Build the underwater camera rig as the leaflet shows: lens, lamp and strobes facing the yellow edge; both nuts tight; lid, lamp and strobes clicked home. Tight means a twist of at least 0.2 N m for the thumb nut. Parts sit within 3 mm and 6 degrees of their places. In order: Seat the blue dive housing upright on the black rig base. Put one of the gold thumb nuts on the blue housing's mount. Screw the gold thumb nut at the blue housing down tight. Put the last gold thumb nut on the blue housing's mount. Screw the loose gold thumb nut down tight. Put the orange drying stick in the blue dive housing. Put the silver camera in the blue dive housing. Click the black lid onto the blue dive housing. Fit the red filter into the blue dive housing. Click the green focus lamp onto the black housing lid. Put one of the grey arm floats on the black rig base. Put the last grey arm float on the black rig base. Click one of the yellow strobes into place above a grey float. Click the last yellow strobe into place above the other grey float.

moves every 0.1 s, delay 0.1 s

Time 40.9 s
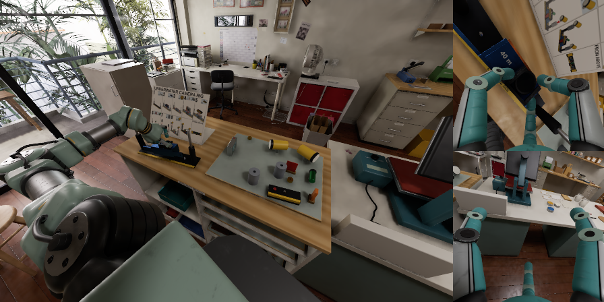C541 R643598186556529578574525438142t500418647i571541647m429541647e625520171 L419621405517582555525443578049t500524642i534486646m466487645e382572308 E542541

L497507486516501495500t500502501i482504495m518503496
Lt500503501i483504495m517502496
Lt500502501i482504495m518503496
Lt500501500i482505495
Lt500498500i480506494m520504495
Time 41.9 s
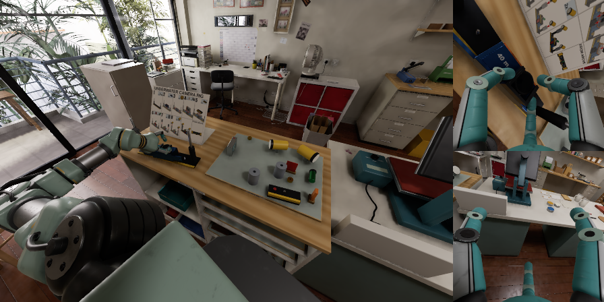C541 R643598186556529578574525438142t500418647i571541647m429541647e625520171 L419624401522568570521427565049t500525642i534486646m465487645e380583294 E542541

hold
hold
L500499501t500501501i481506494m520504495
L501501503i482506494m519504495
L501501503t500507502i489503497m512500498
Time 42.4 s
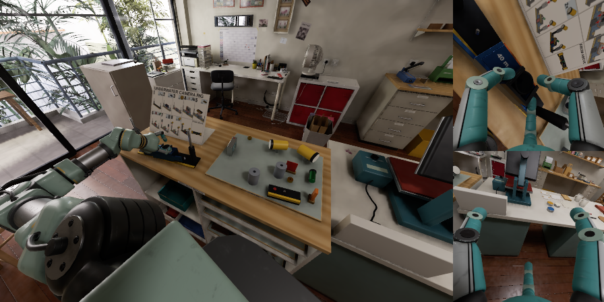C541 R643598186556529578574525438142t500418647i571541647m429541647e625520171 L419624401522568570521427565049t500525643i534486646m465487645e380583295 E542541

Lt500517503i501496500m500493500
Lt500524503i510490501m491488501
Lt500519502i511490501m489490501
Lt500511501i510490501m490491501
Li504495500m496496500
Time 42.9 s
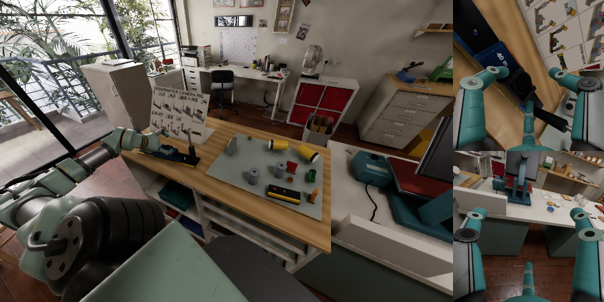C541 R643598186556529578574525438142t500418647i571541647m429541647e625521171 L419624402522568570521426564081t500549646i543477647m457477647e380583296 E542541

Li500498500m500499500
L500499500499500500500
L501499501495500501500
L502499503490500503500
L503499505485501505500
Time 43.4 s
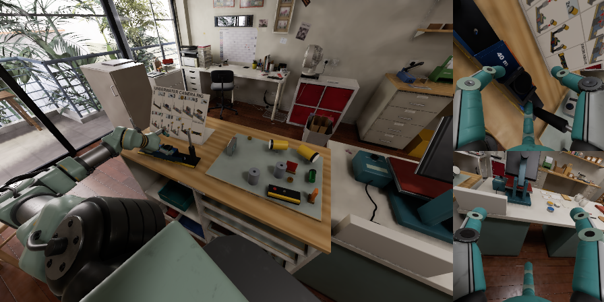C541 R643598186556529578574525438142t500418647i571541647m429541647e625521171 L419624403522570568521428566086t500551647i544474647m456474647e380583297 E542541

L504499507481501507500
L504499508479501508500
L505499508478501508500
L505501508478501508500
L505502508478501507500
